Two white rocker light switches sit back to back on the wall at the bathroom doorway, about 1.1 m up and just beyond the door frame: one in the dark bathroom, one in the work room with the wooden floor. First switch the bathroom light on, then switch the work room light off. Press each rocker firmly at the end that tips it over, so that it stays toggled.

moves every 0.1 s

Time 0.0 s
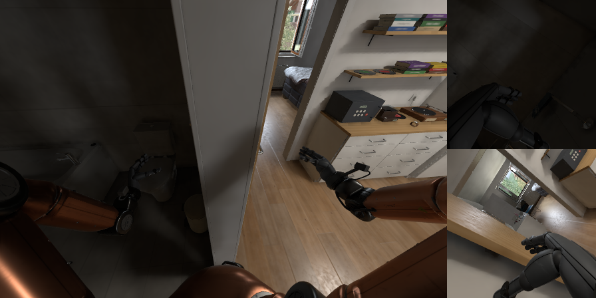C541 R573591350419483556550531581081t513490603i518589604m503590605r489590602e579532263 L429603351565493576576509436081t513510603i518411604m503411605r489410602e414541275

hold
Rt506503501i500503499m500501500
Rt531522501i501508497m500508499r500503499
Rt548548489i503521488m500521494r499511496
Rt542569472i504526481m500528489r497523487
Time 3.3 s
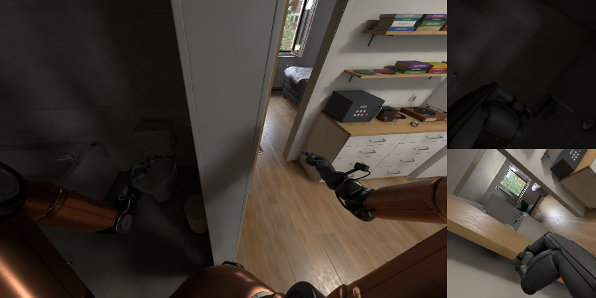C541 R573591350419483556550531581000t518537567i514541605m505537563r492533555e579532263 L429603351565493576576509436000t520461570i514455606m505463563r492466557e414541275

R498503501 L502502500499501500500t497502498i500504499
R495508502499499499500 L505507502498501500500t498501498i500503499
R490516504498497498500 L509513504497502499500
R485524506497496496500 L513519505495504499500
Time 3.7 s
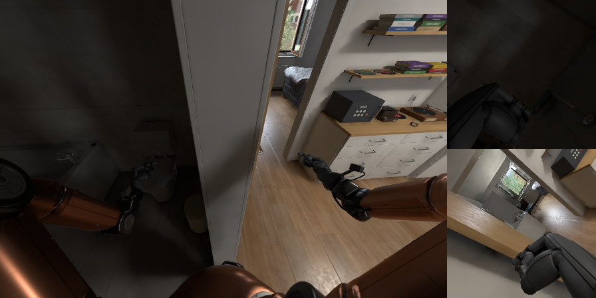C541 R571594351418484555549531581000t518537567i514541605m505537563r492533555e580534266 L431606352566495575575507435000t518462568i514459605m505463563r492466556e414543277

R480532508496496495500 L517525507493506498500
R476539509495495495500 L521531508491507498500i500501500
R473543510495495495500 L523534508491507498500
R472544511495494494500 L524535509491507498500i500501500
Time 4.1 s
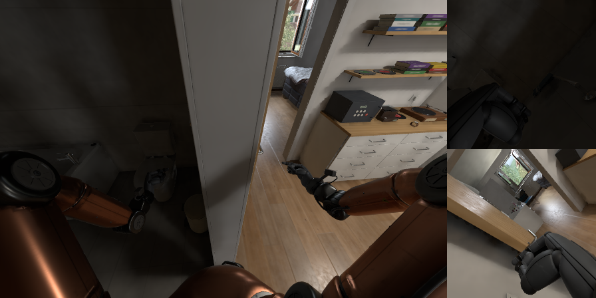C541 R560612355413495549545533583000t518537567i514541605m505537563r492533555e584541278 L440620355573502568568496427000t517463568i514460605m505463563r492466556e414549286

R473543511495494494500 L524534509491507499500
R473544510495495494500 L524535508491506499500
R473543509495495494500 L523535508491506498500
R473543509496495494500 L523534508491506498500e510520521
